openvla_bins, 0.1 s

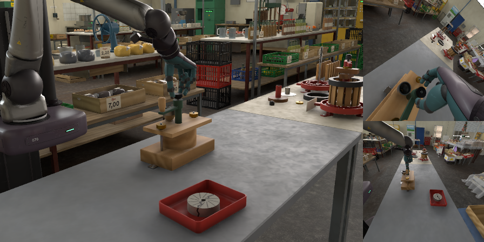R -12 -88 1150, 2 96 28, 56 -24 79, 39, tips 15 20 124, 24 74 125, 6 74 125, -10 40 66, -21 39 59. Base. Camera 446, -1 -96 -28

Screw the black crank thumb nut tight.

128 129 128 127 85 116 102 128 128 128 128 128 128 128 128 128 128 128 128 128 128 128 128 128 128
